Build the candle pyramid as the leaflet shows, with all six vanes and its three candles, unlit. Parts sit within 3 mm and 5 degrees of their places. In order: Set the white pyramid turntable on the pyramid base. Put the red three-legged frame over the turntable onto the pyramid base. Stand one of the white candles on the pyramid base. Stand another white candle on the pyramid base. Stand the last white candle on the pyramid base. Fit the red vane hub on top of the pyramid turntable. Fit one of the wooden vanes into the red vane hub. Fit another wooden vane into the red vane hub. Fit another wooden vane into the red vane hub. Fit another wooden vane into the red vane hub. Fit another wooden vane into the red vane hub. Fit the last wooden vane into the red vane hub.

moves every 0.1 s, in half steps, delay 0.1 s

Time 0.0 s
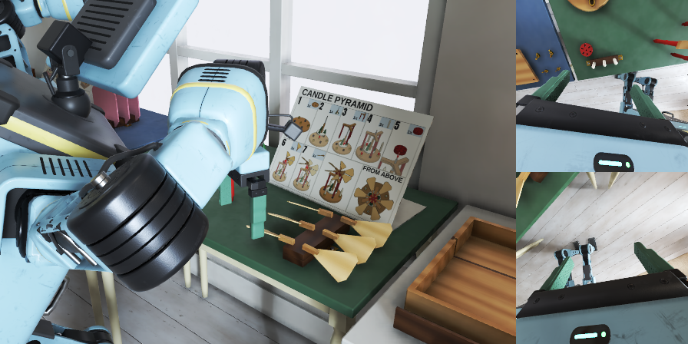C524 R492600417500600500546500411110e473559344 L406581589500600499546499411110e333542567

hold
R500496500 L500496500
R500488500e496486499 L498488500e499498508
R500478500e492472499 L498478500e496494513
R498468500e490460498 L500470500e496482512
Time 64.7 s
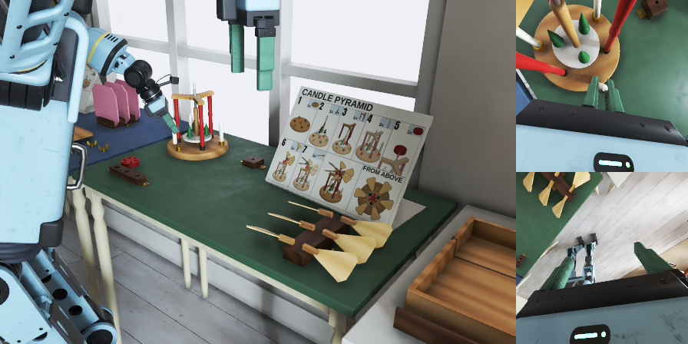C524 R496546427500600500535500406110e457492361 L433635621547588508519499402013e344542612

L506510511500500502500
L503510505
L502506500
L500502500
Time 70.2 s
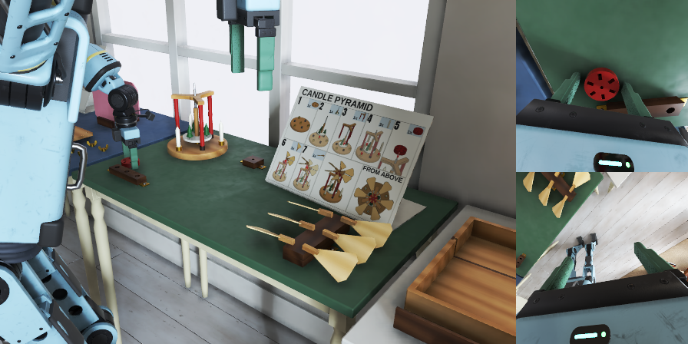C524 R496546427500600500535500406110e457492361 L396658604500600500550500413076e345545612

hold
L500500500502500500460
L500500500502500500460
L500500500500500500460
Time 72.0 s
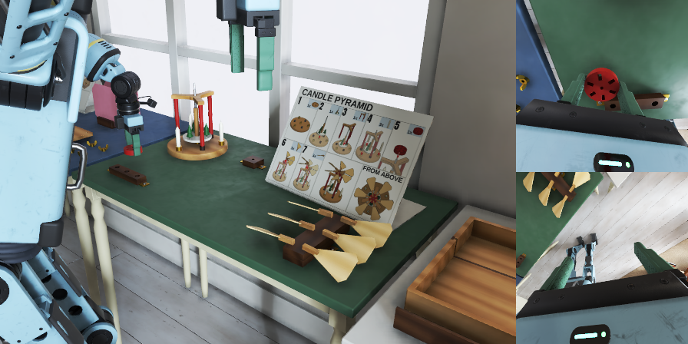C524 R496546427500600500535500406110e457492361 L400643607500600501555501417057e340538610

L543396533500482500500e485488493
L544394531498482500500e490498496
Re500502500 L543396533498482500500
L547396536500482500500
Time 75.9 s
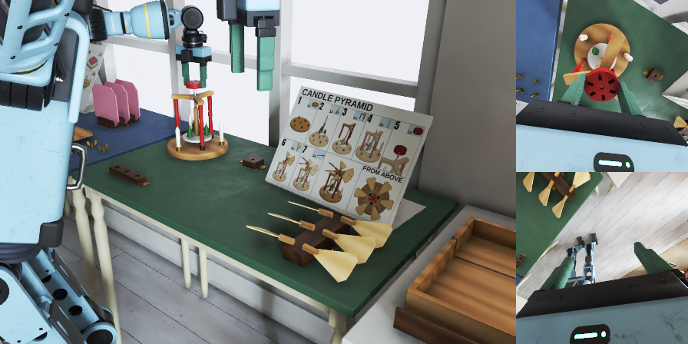C524 R496546427500600500535500406110e457492361 L446603640500600501587501450057e373551615

L500510500
L500510500
L500508500
hold
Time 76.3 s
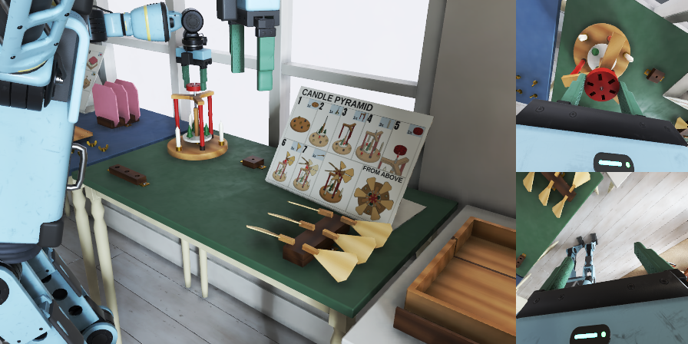C524 R496546427500600500535500406110e457492361 L446605640500600501587501450057e373551615

L500500500
hold
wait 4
L500500500500500500517
hold
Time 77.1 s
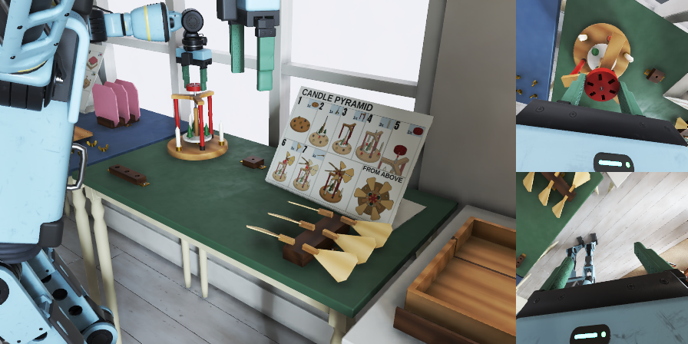C524 R496546427500600500535500406110e457492361 L446605640500600501587501450060e373551615

hold
hold
hold
hold
L500480500
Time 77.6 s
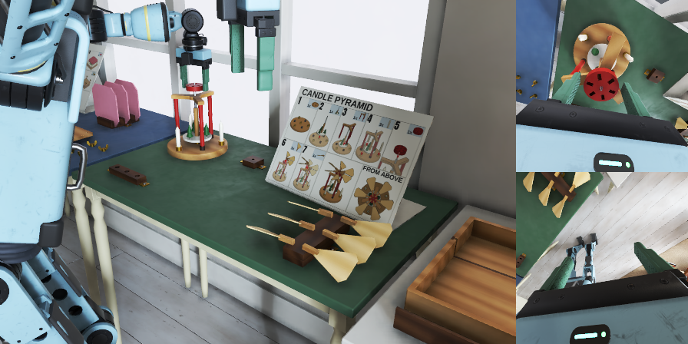C524 R496546427500600500535500406110e457492361 L446605640500600501587501450074e373551615

L500458500
L500440498
L502438488500508500460
L506462461500538500460
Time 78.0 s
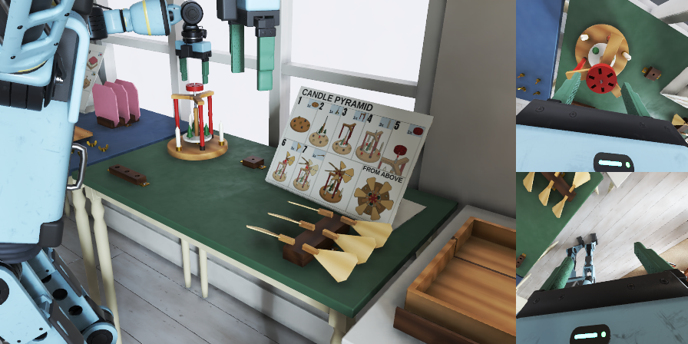C524 R496546427500600500535500406110e457492361 L446595639500600501586501449073e373549616

L513496433500566500462
L516516415500582502500
L517522410500588502500
L519524408498588502500
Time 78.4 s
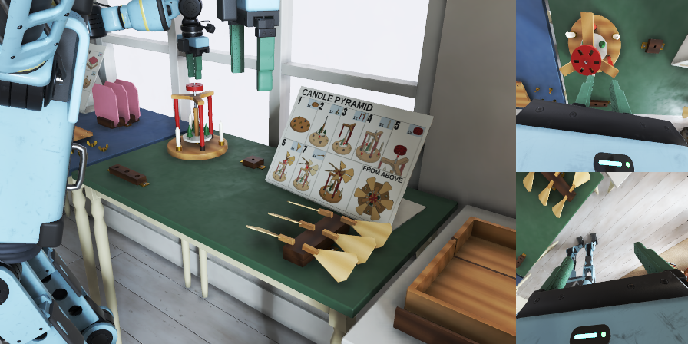C524 R496546427500600500535500406110e457492361 L448594624500600501551501414028e372550616

L519526408498588502500e516506499
L517526408500590502500
L517524410500588502500
L517528410500588502500
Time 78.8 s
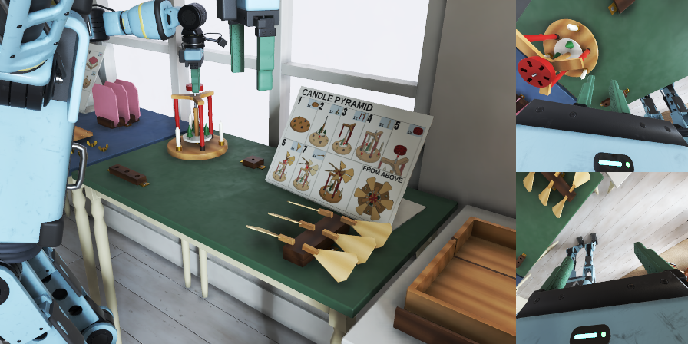C524 R496546427500600500535500406110e457492361 L452600604499600501485501401028e377552615

L518524412500588502500
L517524410500588502500
L517526408500590502500
L517524410500588500500e551516488
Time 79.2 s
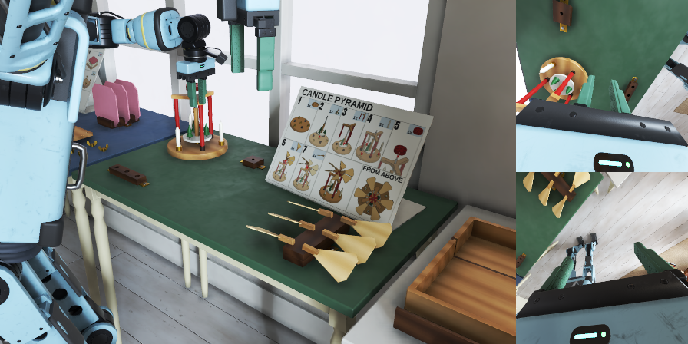C524 R496546427500600500535500406110e457492361 L455605584499600502427500432028e386557613

L519524410502588500500
L518524412502586500500
L519524410500586502500
L517524408500590500500
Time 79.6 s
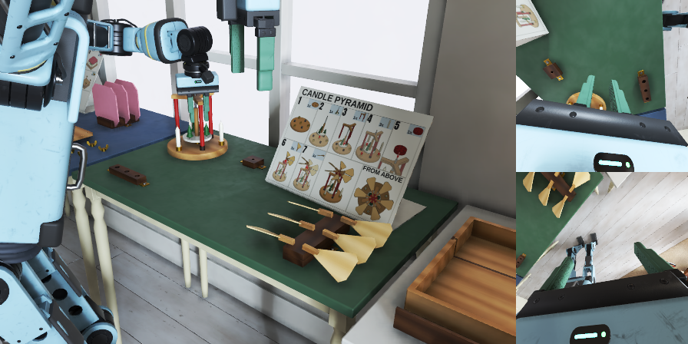C524 R496546427500600500535500406110e457492361 L458611564500600503400500492028e398562608

L519524408502590500500
L519524408502588500500
L519524408500588500500e565512462
L517526410500588498500e563508460
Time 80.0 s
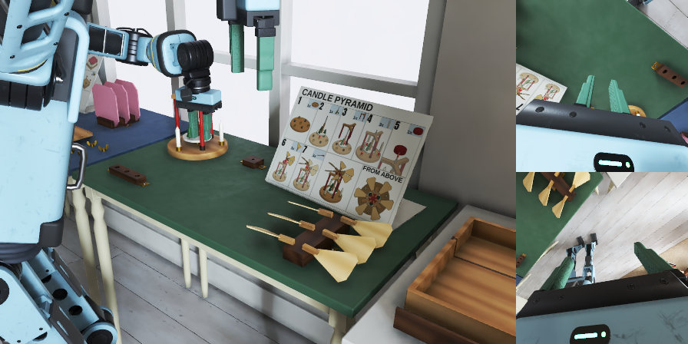C524 R496546427500600500535500406110e457492361 L461616544502600503417500556028e413566600

L517526408500588498500
L519524408500588500500
L519522408500588500500
L517524408500590498500
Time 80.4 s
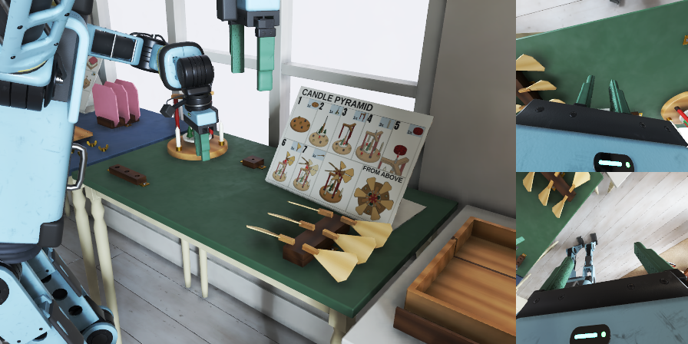C524 R496546427500600500535500406110e457492361 L465621524504600502470500596028e426568589

L517524408498588498500
L516522415498580498500
L514520425500572498500
L509516443500558500500
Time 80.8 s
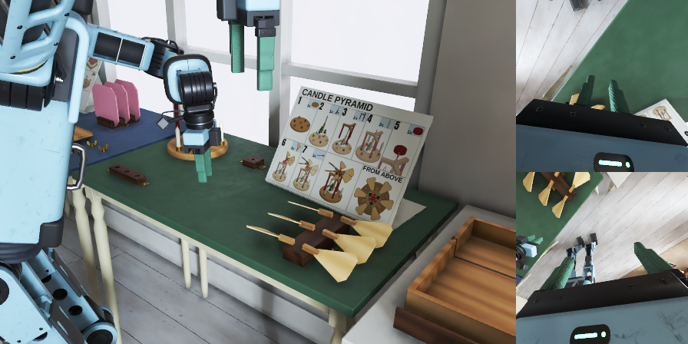C524 R496546427500600500535500406110e457492361 L467627504505600499533500594028e437569575

L507510457498542500500
L504506476498522500500
hold
hold
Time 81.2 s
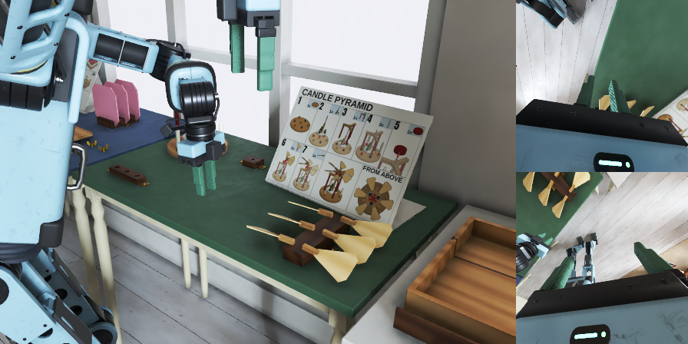C524 R496546427500600500535500406110e457492361 L469629496505600497556500583028e439569571

hold
B503498499
B512492496
B524485491
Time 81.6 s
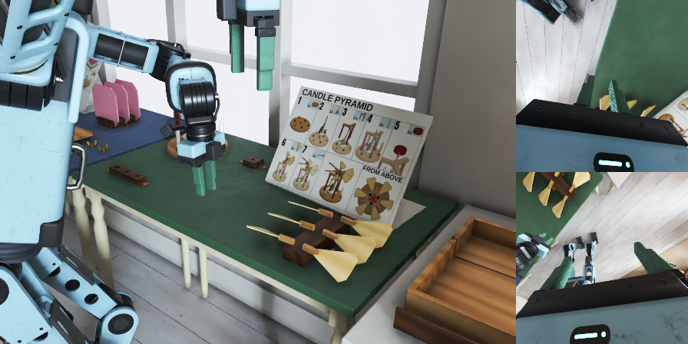C524 R497546427501600500535500406110e458492360 L469628496505600496556500583028e442569570

B536477486
B544472484
B549468482
B549468482
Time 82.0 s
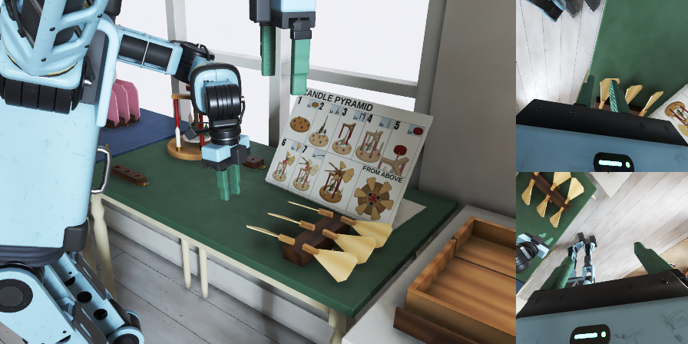C524 R514546418501600500531500405110e474492352 L490629489505600496560500580028e468569563

B545471483
B538475486
B528481489
B517489493
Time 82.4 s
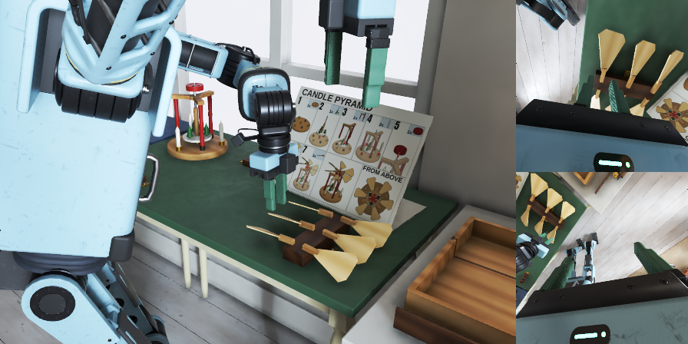C524 R534546406500600500527500404110e489492343 L513629478504600496563500577028e491569554

hold
hold
hold
hold
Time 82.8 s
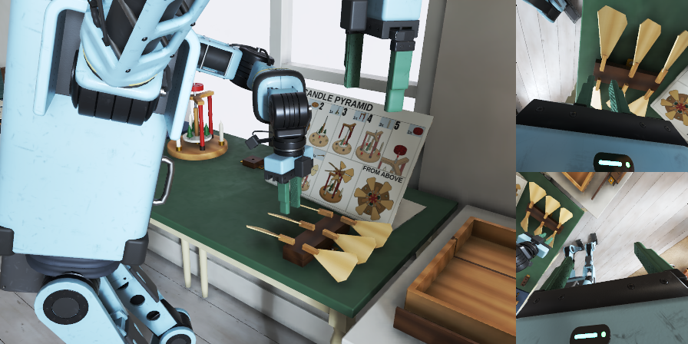C524 R536546405500600500526500403110e490492343 L515628477504600496564500577028e493569554

hold
hold
hold
hold
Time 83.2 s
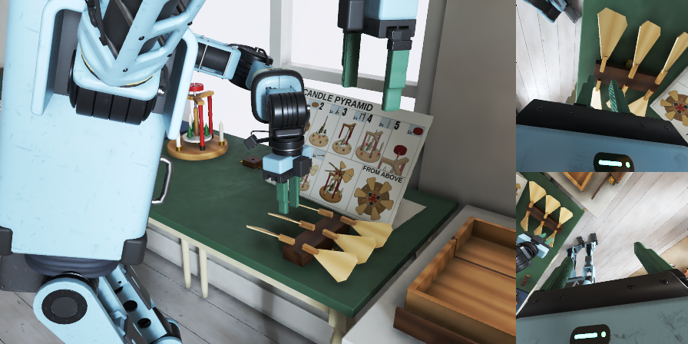C524 R536546405500600500526500403110e490492343 L515629477504600496564500577028e493569554

L498520502
L498542502
L497554504
L499552504
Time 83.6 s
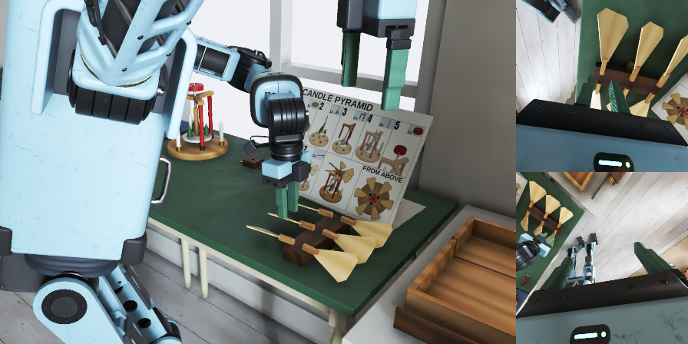C524 R536546405500600500526500403110e490492343 L515634477504600496564500577028e492573553

L500542502
L500530500
L500518500
L500510500
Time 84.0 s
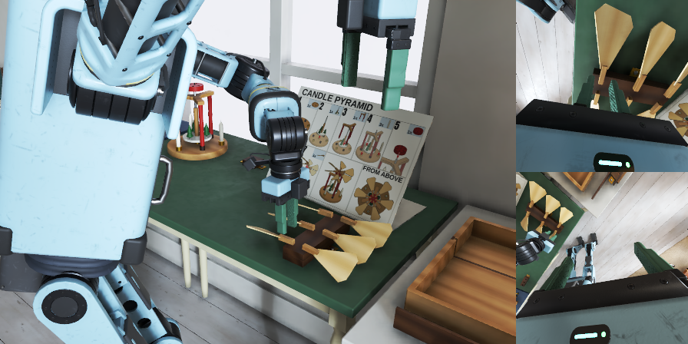C524 R536546405500600500526500403110e490492343 L515643477504600496564500577028e491576553

hold
hold
hold
L498514500
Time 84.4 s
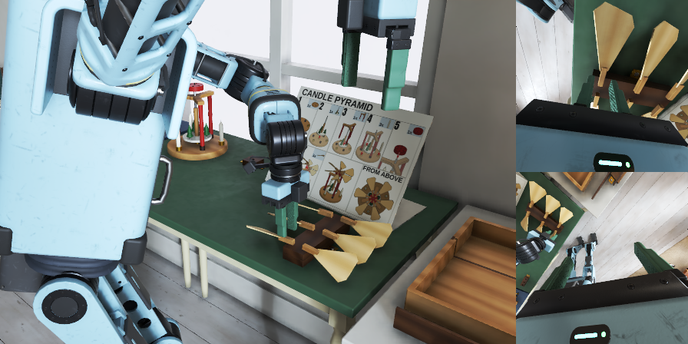C524 R536546405500600500526500403110e490492343 L515644477504600496564500577028e490576553

L498528500502500500500
L498528502
L500518500
L500510500
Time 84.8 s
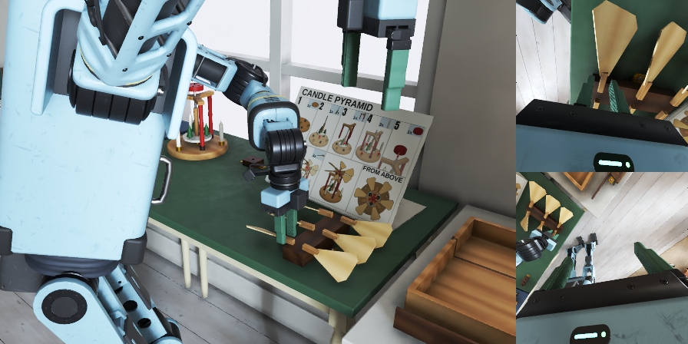C524 R536546405500600500526500403110e490492343 L514649478504600497564500577028e490579552

L500506500
hold
hold
L500500500502500500472
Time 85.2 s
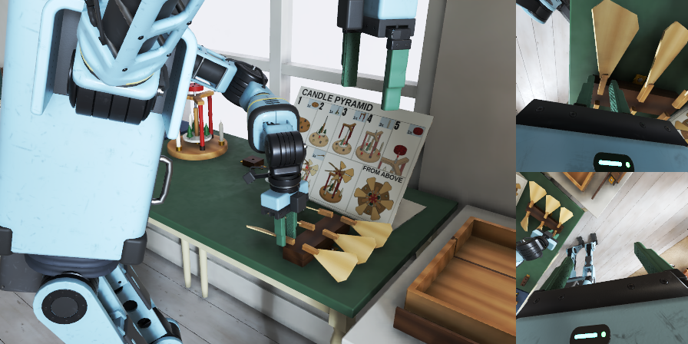C524 R536546405500600500526500403110e490492343 L514649477504600497564500577028e490579552

hold
hold
hold
hold
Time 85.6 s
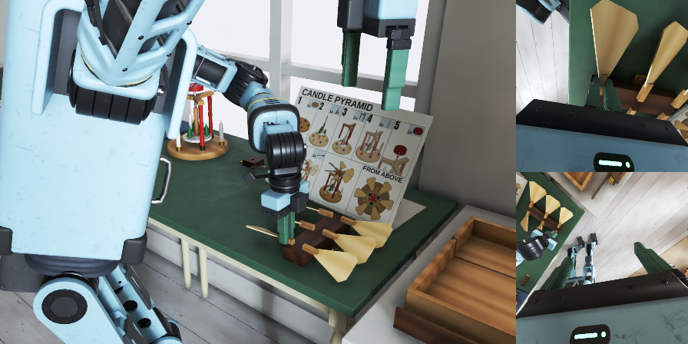C524 R536546405500600500526500403110e490492343 L514649478504600498564499577009e490579551

hold
L498482502498498500500
L495462507498494500500
L487460528500478500500
L479468553502462500500
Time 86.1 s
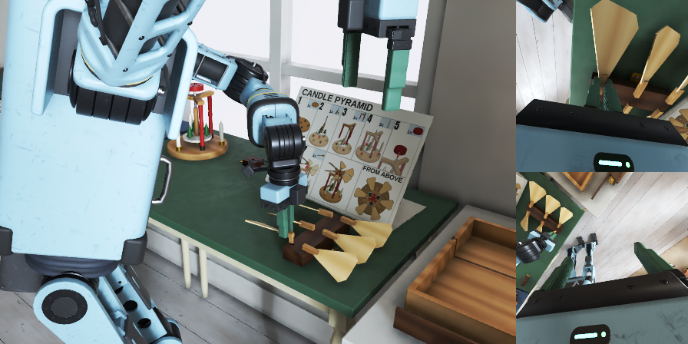C524 R536546405500600500526500403110e490492343 L513644480505600497558499581009e489577555

L469470578500444502500
L465466594500432502500
L459464603500426502500
L456464606502422502500
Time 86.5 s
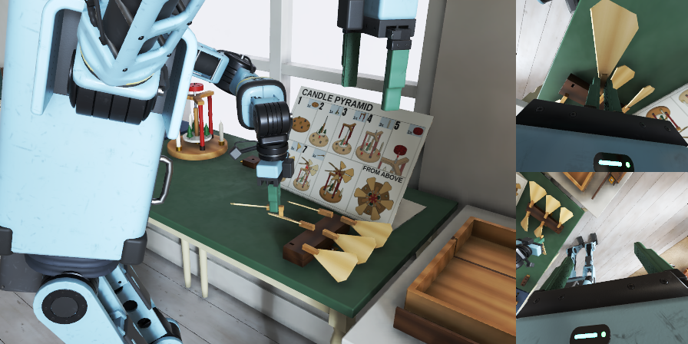C524 R536546405500600500526500403110e490492343 L506636500505600499513500599009e478575573

L456464608502420502500
L456462608500420502500
L456462610500420500500
L456462610500420500500
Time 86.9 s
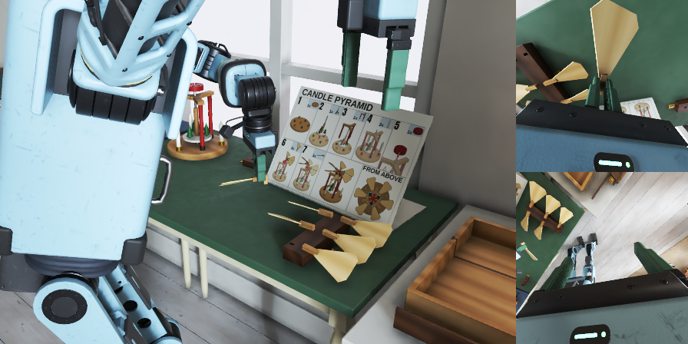C524 R536546405500600500526500403110e490492343 L497628524504600502455500589009e459570591

L456462608500420502500
L456462606500420502500
L456462606500420502500
L454462608500420502500
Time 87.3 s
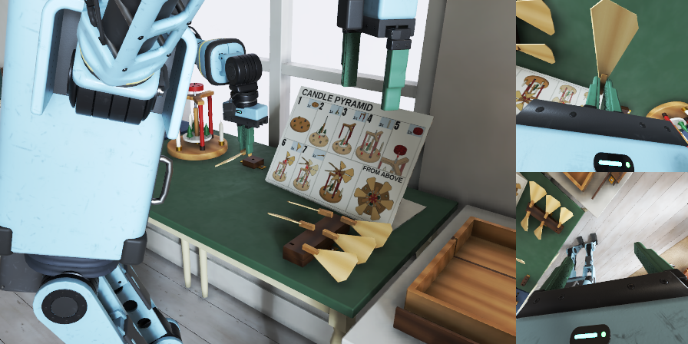C524 R536546405500600500526500403110e490492343 L488619547501600503411500547009e435559603

L454462608500420500500
L456462606500420500500
L456462608498420500500
L456462606498422500500
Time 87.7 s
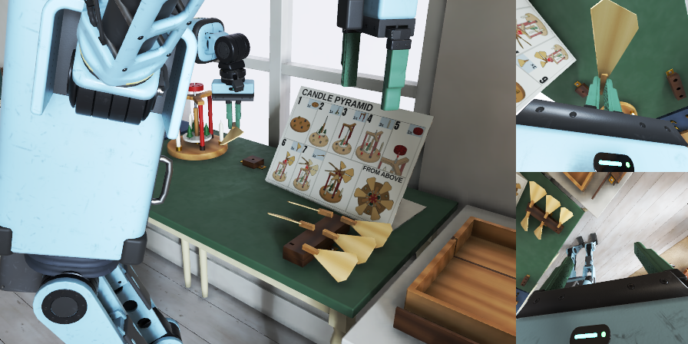C524 R536546405500600500526500403110e490492343 L479611571499600502401500487009e412545605

L456462608500422500500
L456462606500422500500
L456462606500420500500e436470480
L456460606500420500500
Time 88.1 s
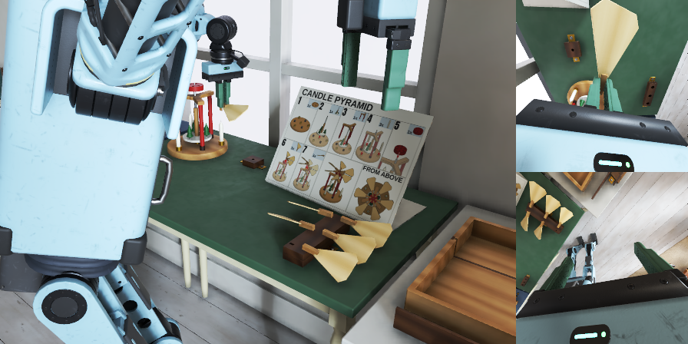C524 R536546405500600500526500403110e490492343 L471603595499600501426500433009e395535602

L456462608500420500500
L456462608500420500500
L456462608502420498500
L456462606502422498500
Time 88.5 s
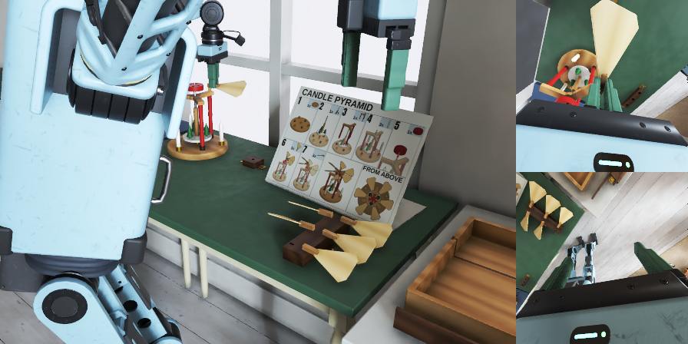C524 R536546405500600500526500403110e490492343 L462594619499600500478500403009e388531598

L460464599500426500500e494502497
L463470589500434500500e506508503
L472488570502448500500
L479504551502462500500
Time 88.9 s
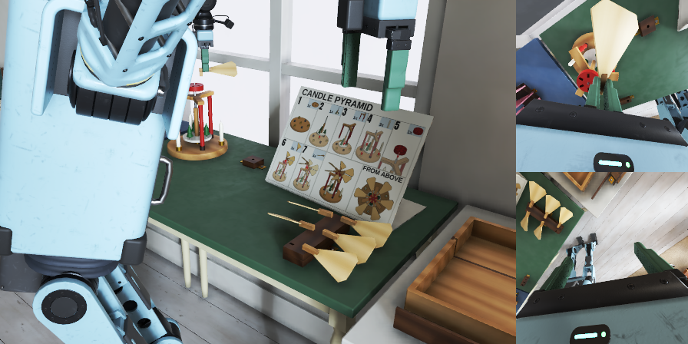C524 R536546405500600500526500403110e490493343 L454589638499600499527499404009e389532599

L490520527502480500500
L496528510
L500522502
L500512500500500500500
